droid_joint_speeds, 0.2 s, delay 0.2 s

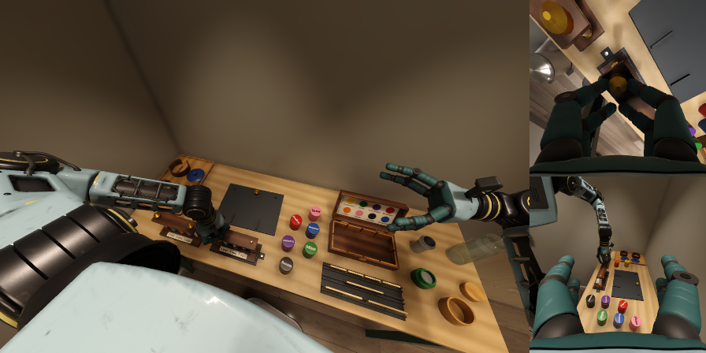R joints 33 38 -23 89 128 -89 8, 446 -113 410, -26 96 -12, 95 28 15, 112, tips 19 -66 131, 19 66 131, -19 66 131, -19 -66 131. L joints -13 85 -33 135 50 -63 -148, 258 304 125, 2 1 -100, 91 -41 1, 20, tips 19 18 131, 19 -18 131, -19 -9 128, -19 9 128. Torso joints 913. Base. Camera 121 36 748, 56 30 -78, 47 -88 0

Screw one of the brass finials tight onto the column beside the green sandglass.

[0.00, 0.00, 0.00, 0.00, 0.00, 0.00, 0.00, 0.00, 0.000, 0.000, 0.000, 0.000, 0.000, 0.000, 0.000, 0.000, 0.000, 0.000, 0.000, 0.000, 0.00, -0.01, 0.00, 0.00, 0.00, -0.01, 0.00, 0.73, 0.000, 0.008, 0.001, 0.000, -0.007, 0.001, 0.000, -0.008, 0.000, 0.000, 0.008, 0.000, 0.000, 0.000, 0.000, 0.00]
